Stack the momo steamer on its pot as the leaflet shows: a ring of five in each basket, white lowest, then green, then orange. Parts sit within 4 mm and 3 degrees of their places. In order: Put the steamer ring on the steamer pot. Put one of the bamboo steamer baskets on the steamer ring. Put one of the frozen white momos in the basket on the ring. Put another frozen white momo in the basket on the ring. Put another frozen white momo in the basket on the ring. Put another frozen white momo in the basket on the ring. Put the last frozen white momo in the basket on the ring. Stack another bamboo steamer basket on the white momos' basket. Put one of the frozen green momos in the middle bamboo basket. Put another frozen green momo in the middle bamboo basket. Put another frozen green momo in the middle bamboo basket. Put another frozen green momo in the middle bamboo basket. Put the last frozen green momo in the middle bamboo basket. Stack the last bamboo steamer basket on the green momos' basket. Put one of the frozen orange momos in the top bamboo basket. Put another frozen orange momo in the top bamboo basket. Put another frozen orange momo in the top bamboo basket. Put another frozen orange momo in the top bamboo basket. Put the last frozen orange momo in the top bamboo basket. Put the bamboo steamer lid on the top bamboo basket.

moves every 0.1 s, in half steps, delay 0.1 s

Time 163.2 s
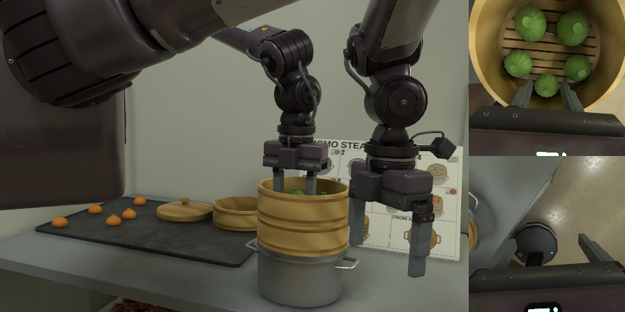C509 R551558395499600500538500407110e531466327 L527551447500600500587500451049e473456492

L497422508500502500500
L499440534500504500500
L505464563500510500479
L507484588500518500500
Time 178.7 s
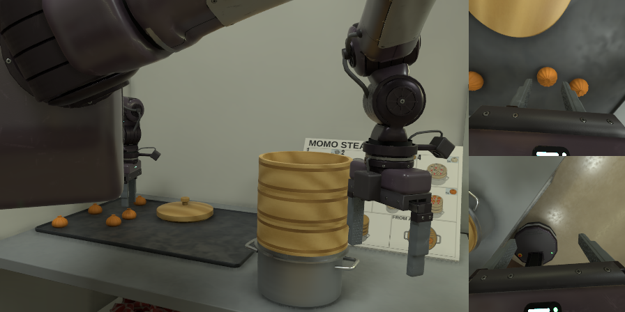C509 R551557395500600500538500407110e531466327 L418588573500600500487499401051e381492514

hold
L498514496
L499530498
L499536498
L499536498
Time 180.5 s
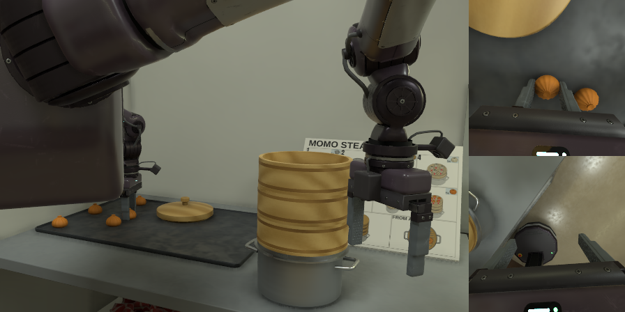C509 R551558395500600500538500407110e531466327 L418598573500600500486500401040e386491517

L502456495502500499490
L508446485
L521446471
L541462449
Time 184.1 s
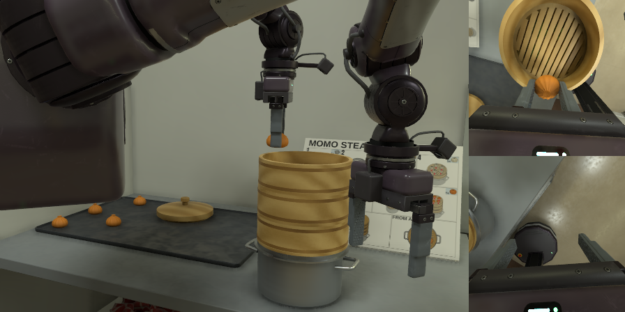C509 R551558394499600500538501407110e531466327 L521530459500600500480500402040e456442496

L496560502
L495542503
L496518500
hold
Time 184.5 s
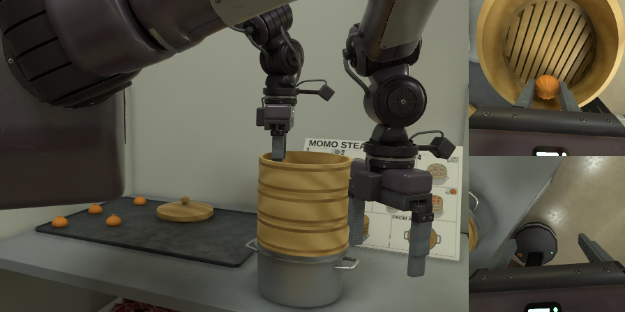C509 R551558395500600500538500407110e531466327 L520539460500600500480500402040e459446497

L497498499
hold
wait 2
L496500502
L495500503
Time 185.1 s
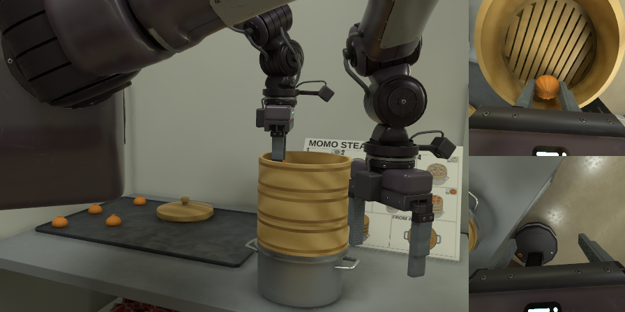C509 R551558395499600500538500407110e531466327 L521539460500600500480500402040e459446498

hold
L498498501
hold
hold
L497506499
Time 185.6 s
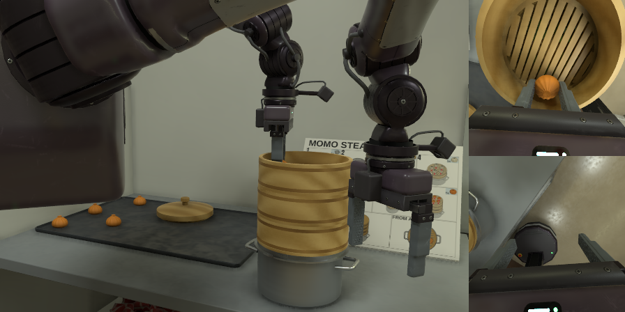C509 R551558395500600500538500407110e531466327 L520539460500600500480500402040e459446498

L497514499
L497516499
L497514499
L497510499
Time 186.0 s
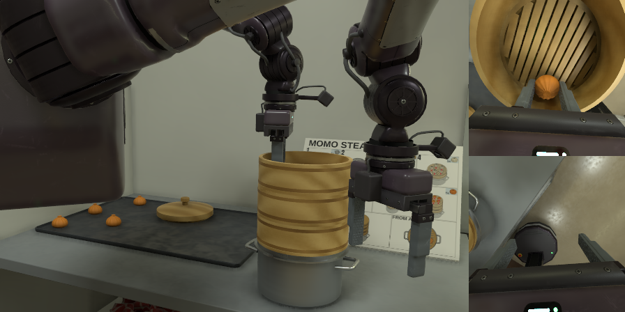C509 R551558395500600500538500407110e531466327 L520542460500600500480500402040e460448498

L497506499500500500510
L497502499500500500509
hold
hold
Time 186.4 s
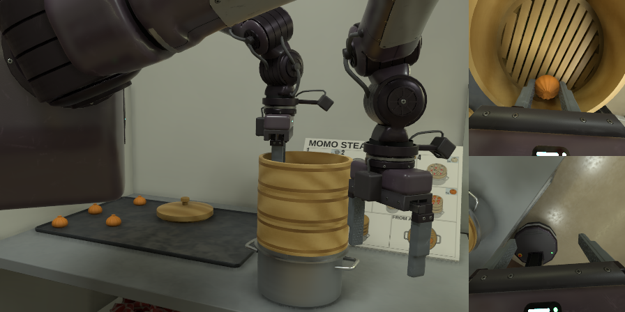C509 R551558395500600500538500407110e531466327 L520544460500600500480500402041e460448498

L498500501
hold
L497496499
L497478499e496488493
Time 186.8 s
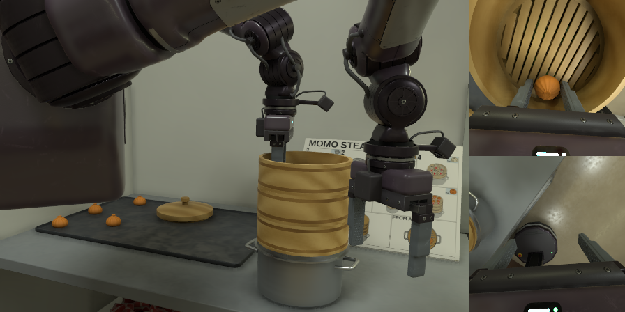C509 R551558395499600500538500407110e531466327 L520543460500600500480500402049e460448498

L497456499e489478488
L496434500e483472489
L495422503e478470489
L481436521
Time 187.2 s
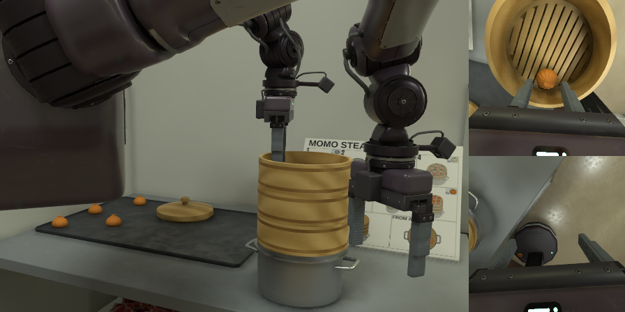C509 R551558395500600500538501407110e531466327 L520529461500600500480500402049e456442496

L464460543
L444490562500498500500
L433512575
L428532575500496500500
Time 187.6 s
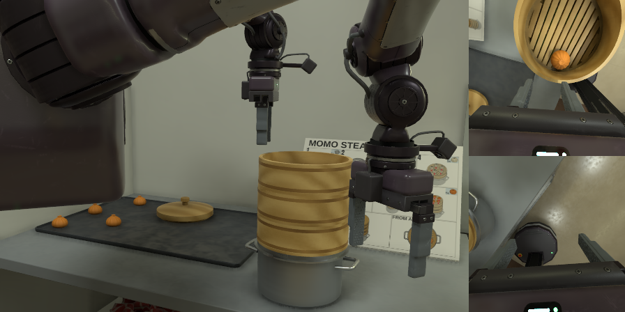C509 R551558395499600500538501407110e531466327 L510527473500600500481500402049e442443505

L432548569e441532544
L435562558501498502500e449536537
L438570550501496502500e454544537
L442574548e455550535
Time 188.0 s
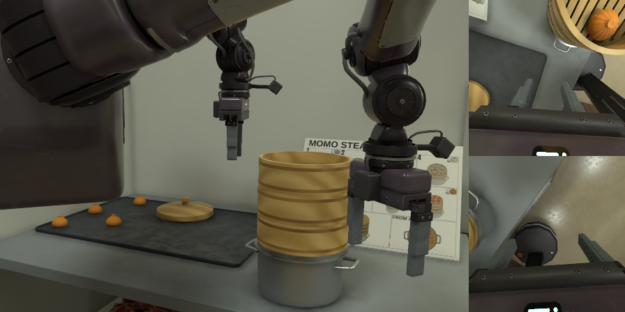C509 R551557395500600500538500407110e531466327 L494543488500600500484499401049e429452514

L442576545500496500500e455562535
L442578545502496499500e452576534
L441578546502496499500e448586529
L441576546e439592522
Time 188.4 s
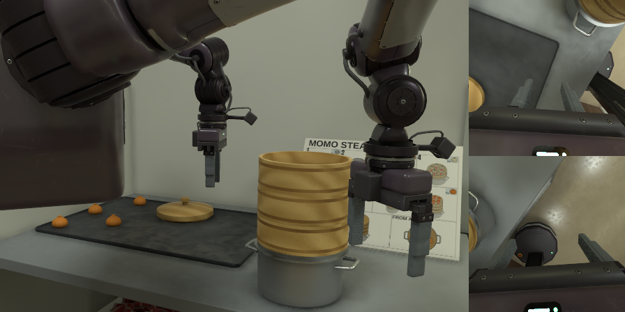C509 R551557395500600500538500407110e531466327 L481560499500600499486499401049e416469522

L442576545500496500500e438590511
L441576546e437580501
L439572547503496501500e438562494
L436562551502496499500e434550482
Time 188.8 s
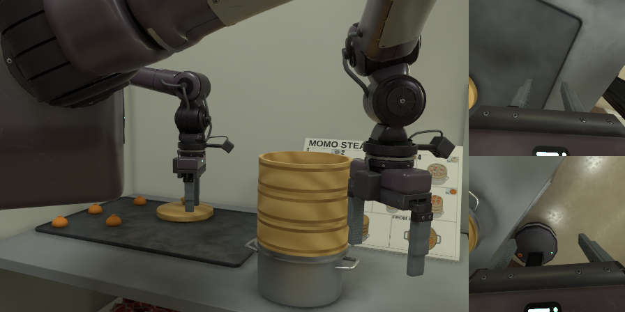C509 R551558395500600500538500407110e531466327 L470576508500600500489500401049e401487522

L433552557500496500500e432538477
Re504506503 L426542563500496500500e434520476
L422530567502496499500e439502473
L411518577503496501500e435500466
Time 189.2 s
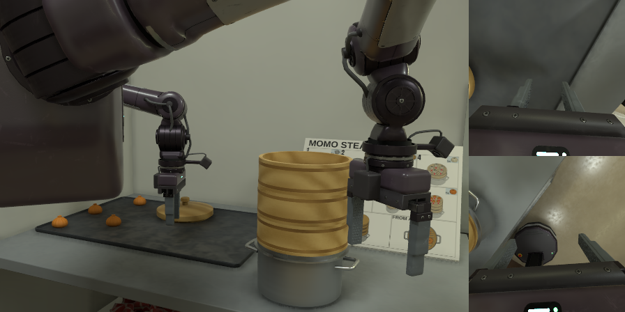C509 R551558395500600500538500407110e532467327 L455585522500600499492499400049e385493516

L411506580503496501500e442496467
L418500572e459494474
L419500571500496500500e468492478
L422500572e474496480
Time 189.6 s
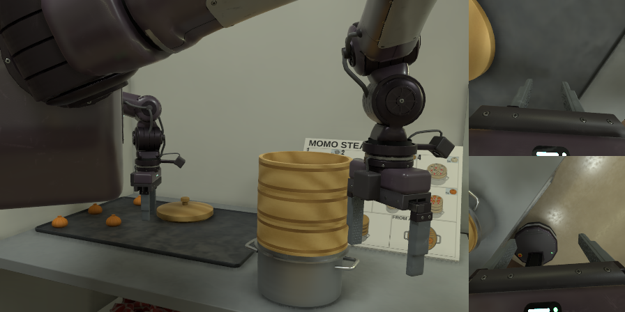C509 R551557395500600500538500407110e532467327 L436586539500600499494499400049e374492509

L422498572501496502500
L421498570501496502500
L421498570502496499500
L419498571502496499500
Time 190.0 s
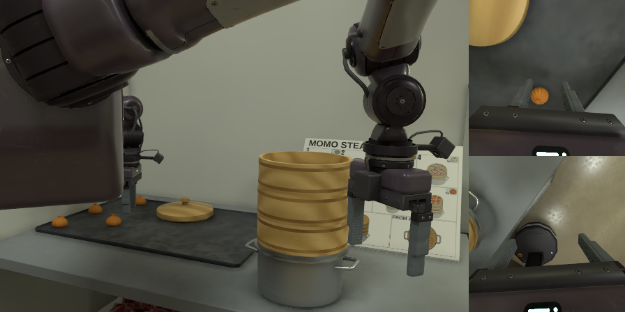C509 R551558395500600500538500407110e532467327 L419586556500600500497500400049e371491507

L419498571
L422498572501498502500
L422498572501496502500
L423498569
